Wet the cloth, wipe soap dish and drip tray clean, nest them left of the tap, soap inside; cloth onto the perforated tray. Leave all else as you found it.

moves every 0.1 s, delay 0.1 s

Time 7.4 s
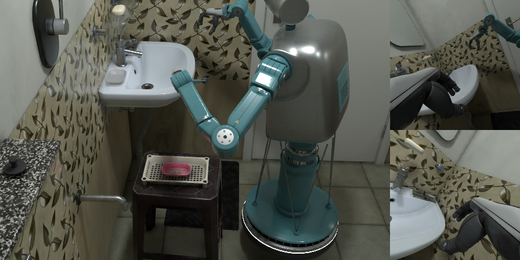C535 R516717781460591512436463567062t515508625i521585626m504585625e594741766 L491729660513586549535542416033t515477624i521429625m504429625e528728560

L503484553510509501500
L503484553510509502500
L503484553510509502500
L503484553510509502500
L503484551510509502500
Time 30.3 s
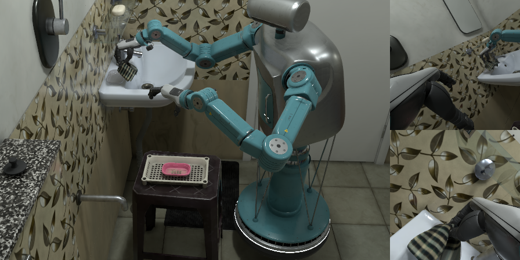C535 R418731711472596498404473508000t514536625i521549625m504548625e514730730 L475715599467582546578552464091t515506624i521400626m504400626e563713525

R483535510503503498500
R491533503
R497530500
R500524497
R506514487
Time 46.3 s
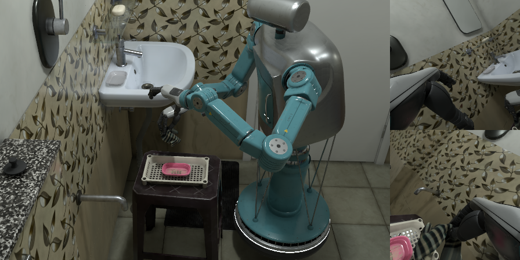C535 R472779643466593484417463459000t514537625i520550626m503549625e550762718 L475715599467582546578552464091t515506624i521400626m504400626e563713525

R519527491505495490500t504526490i497482492m501492496
R511515496503497494500t503525490i495485493m501493496
Rt502519493i496487494m501494497
hold
R500500500
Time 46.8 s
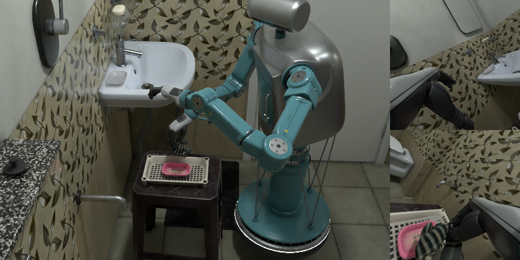C535 R481791639482598489415479451000t514536625i521549625m503548625e550762717 L475715599467582546578552464091t515506624i521400626m504400626e563713525

hold
hold
hold
hold
hold
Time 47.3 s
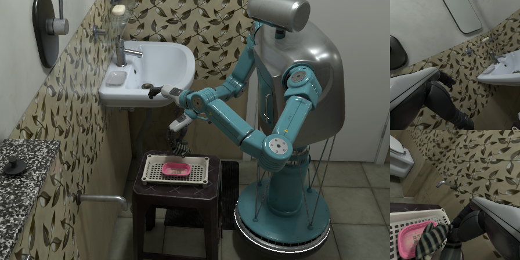C535 R481791639482598489415479451000t512535625i518549625m503548625e550762717 L475715599467582546578552464091t515506624i521400626m504400626e563713525

hold
hold
hold
hold
hold
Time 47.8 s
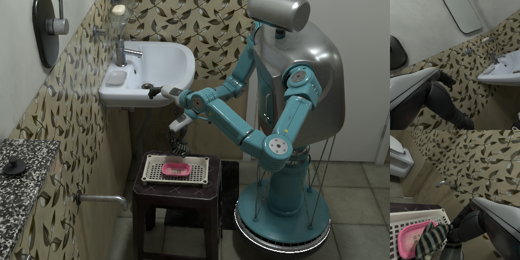C535 R481791639482598489415479451000t512535625i518549625m503548625e550762716 L475715599467582546578552464091t515506624i521400626m504400626e563713525

hold
hold
hold
hold
hold
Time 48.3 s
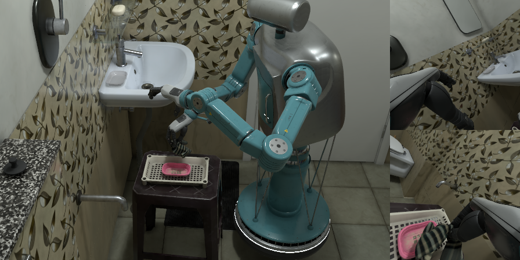C535 R481791639482598489415479451000t512535625i518549625m503548625e550762716 L475715599467582546578552464091t515506624i521400626m504400626e563713525

R500502499
R500511494
R501522488e497500493
R501535482e495499491
R500542481t505523492i502487494e498500485
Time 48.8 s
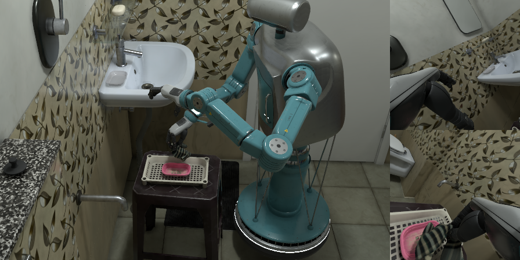C535 R481795637482598489415479451000t512535625i518549625m503548625e550762715 L475715599467582546578552464091t515506624i521400626m504400626e563713525

R501541486500500500500t505526490i501484493m501493496
R502536492t506530488i501482492m502492496
R502531497t506533486i501480490m502491495
R500525500t506536484i497479489m501490494
R491514506t505534485i497480490
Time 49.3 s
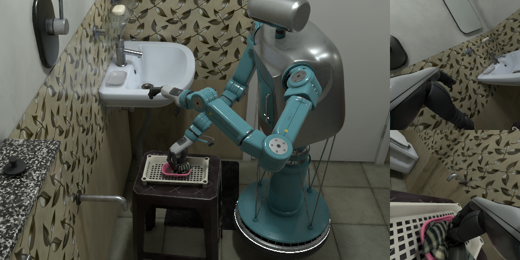C535 R482815631482598490415479451000t514535625i522548625m506549626e551763708 L475715599467582546578552464091t515506624i521400626m504400626e563713525

R481505511t503527490i497484493m498492496
R475503506t502522492i498487494m496493496
R477503495t503526490i497485493m497492495
R494503487t504529488i498483492m500491495
R514503488t506533486i500480490m501490495
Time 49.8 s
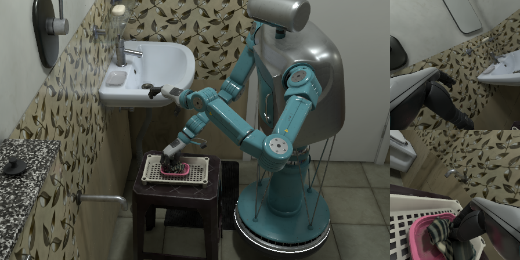C535 R473818632482598489415479451000t512535625i518549625m504549625e545761706 L476715599467582546578552464091t515506624i521400626m504400626e563713525

R534503502t506535484i497479489m501489494
R545503515t506538482i496477488m500487493e532512526
R541502510
R529502495m501488493
R506503486
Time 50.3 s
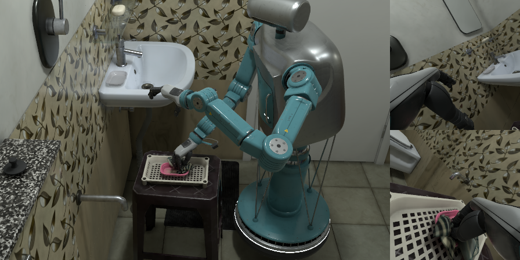C535 R488818632481598489415478451000t513536625i522548625m505549626e556764710 L476715599467582546577552464091t515506624i521400626m504400626e563713525

R485503489
R467503506
R458502521
R460502515
R471502499
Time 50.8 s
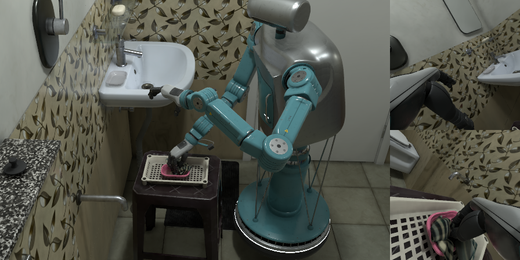C535 R480818632482598489415479451000t513536625i522548625m505549626e550763708 L476715599467582546578552464091t515506624i521400626m504400626e563713525

R493502487
R514502488
R535503502
R545503515e533512526
R541502510
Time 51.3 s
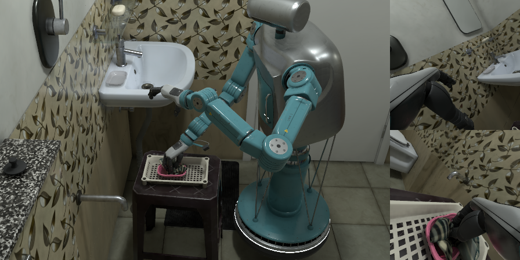C535 R479818629482598489415479451000t513536625i522548625m505549626e550763705 L475715599467582546578552464091t515506624i521400626m504400626e563713525

R528502495
R506503486
R485503489
R467502506
R458502520
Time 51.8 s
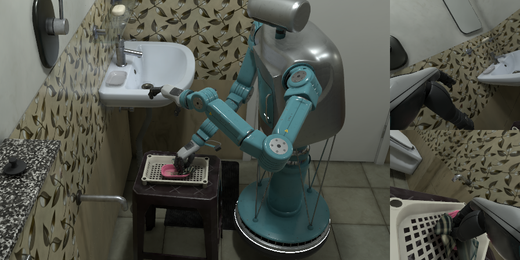C535 R488818628481598489415479451000t513536625i522548625m505549626e556764706 L476715599467582546578552464091t515506624i521400626m504400626e563713525

R460502515
R471502499
R493502488
R514502487
R535502501e523509511
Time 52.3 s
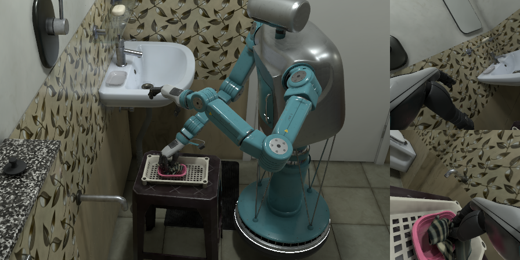C535 R473818630482598490415479451000t513536625i522548625m505549626e545761704 L475715599467582546578552464091t515506624i521400626m504400626e563713525

R545502515
R541502510
R528502495
R506503486
R486503489
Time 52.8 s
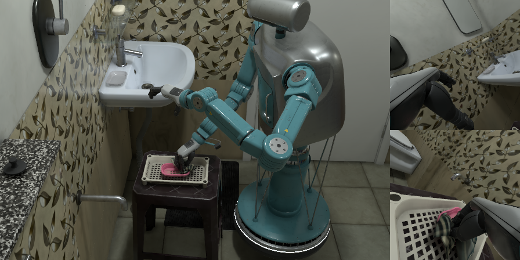C535 R490818631481598489415478451000t513536625i522548625m505549626e558765709 L476714599467582546577552464091t515506624i521400626m504400626e563713525

R467502506
R458502520
R460502515
R471502499
R492502487
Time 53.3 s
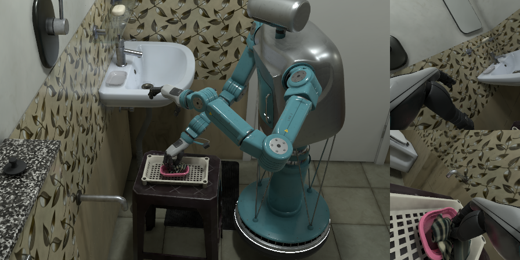C535 R476818633482598489415479451000t513536625i522548625m505549626e548762707 L476715599467582546578552464091t515506624i521400626m504400626e563713525

R514502487
R535502502e523510512
R545502516
R541502510
R529502495
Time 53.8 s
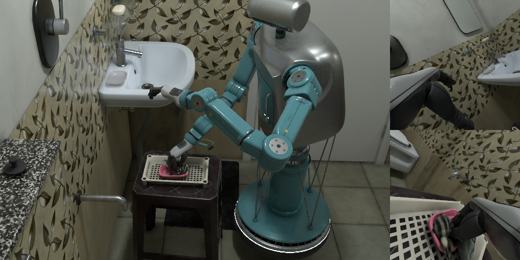C535 R484818632482598489415479451000t513536625i522548625m505549626e553764709 L475715599467582546578552464091t515506624i521400626m504400626e563713525

R506502486
R485502486
R466502493
R457502500
R460502509
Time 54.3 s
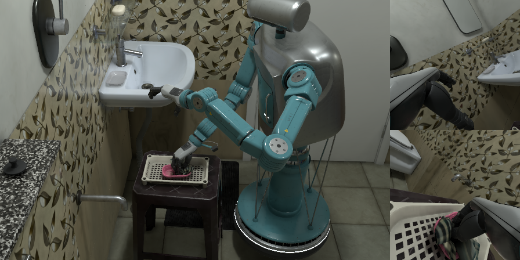C535 R484818627482598489415479451000t513536625i522548625m505549626e553763704 L476715599467582546578552464091t515506624i521400626m504400626e563713525

R472502515
R494502518
R515502514
R534502496e522509506
R543502481e526509495
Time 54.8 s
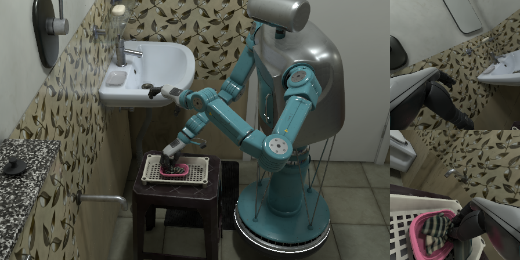C535 R475818633482598489415479451000t513536625i522548625m505549626e548762707 L475715599467582546578552464091t515506624i521400626m504400626e563713525

R540502487
R529502503
R508502515
R487502514
R466503500
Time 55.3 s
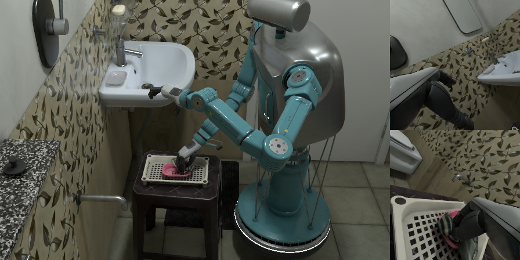C535 R490818631481598489415479451000t513536625i522548625m505549626e558765709 L476714599467582546577552464091t515506624i521400626m504400626e563713525

R455502487
R459502492
R472502507
R495502516
R515502514
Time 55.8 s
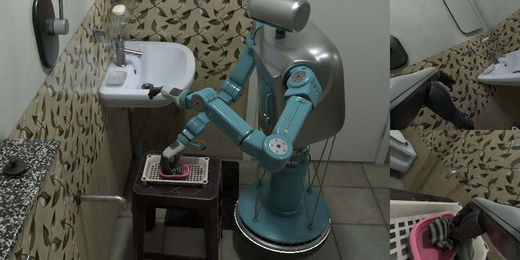C535 R473818630482598489415479451000t513536625i522548625m505549626e545761704 L475715599467582546578552464091t515506624i521400626m504400626e563713525

R534502496
R543503482e527509495
R541502487
R529502504
R507502515
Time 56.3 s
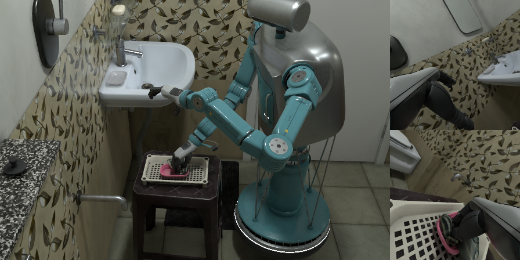C535 R488818628481598489415479451000t513536625i522548625m505549626e556764707 L476715599467582546577552464091t515506624i521400626m504400626e563713525

R489503516
R487503511
hold
R499502503
hold
